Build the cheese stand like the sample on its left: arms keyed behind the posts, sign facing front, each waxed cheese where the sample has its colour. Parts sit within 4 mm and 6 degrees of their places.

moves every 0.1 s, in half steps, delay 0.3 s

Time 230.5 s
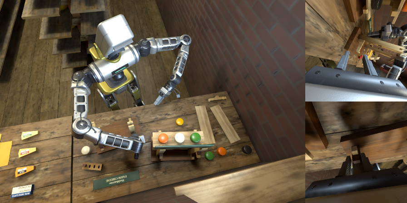C564 R479752307487591540405500470031e420679302 L516738361443555439462416460069e564691463

R486418440492500483500 L612542504528476483500
R481404436489500476500 L615544507528472481500
R477394444487500470500 L615544511528470481500e505490486
R472388464481500466500 L614542515527468479500e506484482
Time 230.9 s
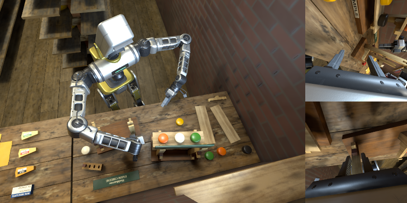C564 R477739300492592539405504470031e414671302 L534744361456568441460427445070e564689463

R469390483479498463500 L612540519528468478500e505486483
R464396513478498462500 L611534525527468476500
R462402535477498464500 L610532531524466476500
R460416559477496467500 L610528536523466474500
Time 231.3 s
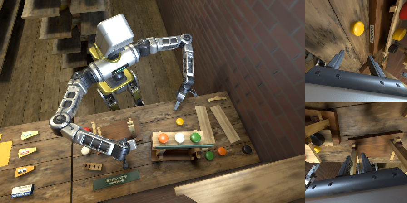C564 R472717290513595527408522468031e395663304 L559753363479584449466445424070e565687460

R464432574478496472500 L609526539522466473500
R471450573484498480500 L608520540521468471500
R479464564490500487500 L607518543521468471500e506496478
R489476547497500492500 L607516546519468470500e503498478
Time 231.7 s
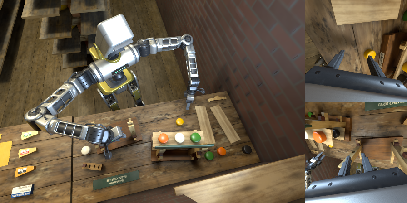C564 R464697299537592511417538461031e373663310 L582760370506593464479466408070e565687457

R493486531 L605514547517470469500e504498479
R495494514501500502500 L602514550515470468500
L601512548516472465500
L595514547517478466500
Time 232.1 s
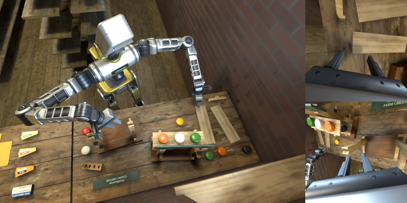C564 R460690311546589504420543458031e366664314 L605764379533593482496482402070e566687453

L589516542515484468500
L570516534513490475500
L553516525512496483500
L539514518510498487500
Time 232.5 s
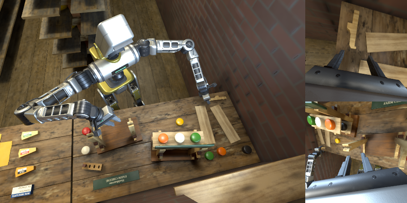C564 R460689312545589505420543458031e367664314 L626766389556583500511493401070e567690446

L530512512509498488500e498510478
L516506508505500493500e500500484
Le501498494
hold
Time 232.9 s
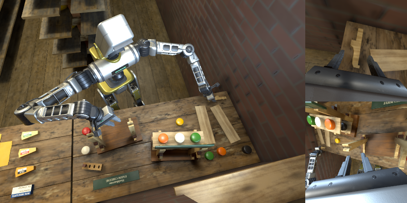C564 R460690312545589505420543458031e367663314 L638769394566575509515499401070e566693441

L498502501
L501504502
L510512503
L518520504
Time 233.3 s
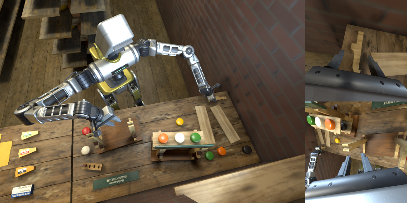C564 R460689312545589505420543458031e367663314 L639770395567573510514500401070e567693440

L528530506
L531536507
L526530505
L517518502
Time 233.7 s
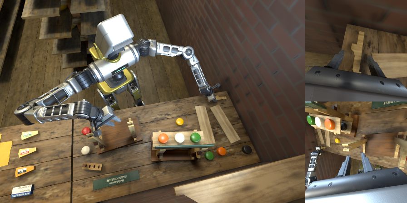C564 R460690312545589505420543458031e367663314 L641773396567573510514500401070e566696438

L507508499
hold
L500500500
hold
